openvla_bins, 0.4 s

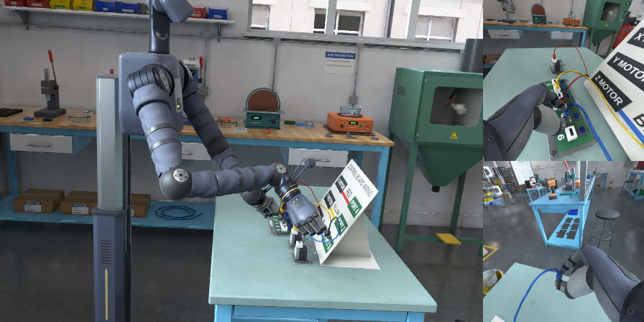R 244 207 1346, 62 75 23, 4 26 -97, 4, tips 15 33 124, 16 59 126, 7 45 64, -10 43 56, -22 42 51. L 155 221 1777, 60 76 25, 5 28 -96, 1, tips 15 -37 123, 16 -61 125, 6 -46 62, -10 -43 56, -22 -42 51. Base. Camera 679, 6 -97 -24

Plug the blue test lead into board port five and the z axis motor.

128 128 128 128 128 128 0 128 128 128 128 128 128 128 128 128 128 128 128 128 128 128 127 132 128 139 129 129 1 128 128 128 128 128 128 128 128 128 128 128 128 128 128 128 128 128 128
